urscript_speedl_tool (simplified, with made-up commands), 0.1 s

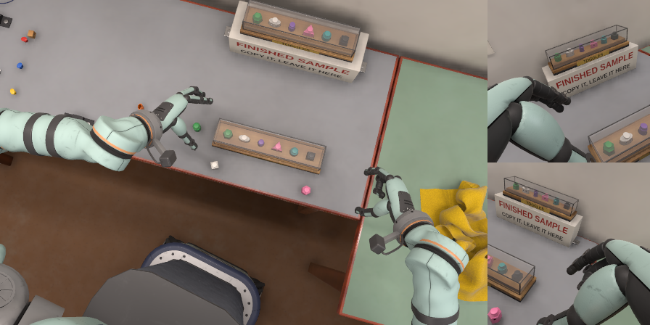R 223 929 84, -49 86 13, 26 0 97, 40, tips 13 3 105, 13 75 105, 5 37 63. L -84 923 213, 50 85 -13, -27 1 -96, 78, tips 13 6 105, 18 -85 106, 3 -84 105. Base. Camera 1070, 0 99 15, 100 0 0

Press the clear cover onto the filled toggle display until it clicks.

halt
